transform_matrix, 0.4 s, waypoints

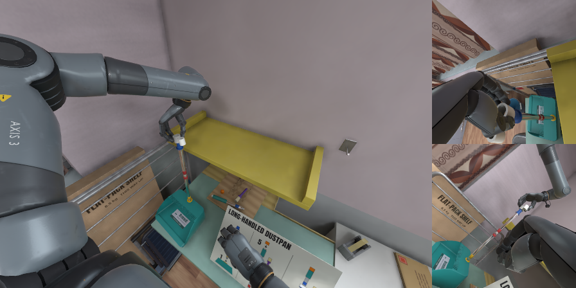R 310 114 1146, 39 55 -74, 21 73 65, 0, tips 15 42 122, 24 52 125, 6 52 125, -13 51 121. L 485 420 1350, -5 -21 -98, 52 -84 16, 22, tips 17 -26 124, 25 -63 125, 6 -67 124, -14 -60 121. Head 29 38. Camera 125 42 1698, 69 38 -62, 48 -88 0
right matrix: -0.897 0.212 0.389 0.310 0.411 0.728 0.549 0.114 -0.166 0.652 -0.740 1.146; gripper: 0.000; thumb: 0.015 0.042 0.122; index: 0.024 0.052 0.125; middle: 0.006 0.052 0.125; ring: -0.013 0.051 0.121
left matrix: 0.854 0.518 -0.045 0.485 0.499 -0.840 -0.212 0.420 -0.148 0.159 -0.976 1.350; gripper: 0.022; thumb: 0.017 -0.026 0.124; index: 0.025 -0.063 0.125; middle: 0.006 -0.067 0.124; ring: -0.014 -0.060 0.121
head: 0.504 0.664

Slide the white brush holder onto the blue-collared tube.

right matrix: -0.896 0.213 0.389 0.310 0.411 0.728 0.549 0.113 -0.166 0.652 -0.740 1.146; thumb: 0.016 0.043 0.122; index: 0.024 0.051 0.125; middle: 0.006 0.050 0.124
left matrix: 0.854 0.519 -0.045 0.485 0.499 -0.841 -0.210 0.417 -0.147 0.157 -0.977 1.347; gripper: 0.007; thumb: 0.019 -0.037 0.121; index: 0.025 -0.058 0.124; middle: 0.006 -0.062 0.122; ring: -0.013 -0.060 0.121
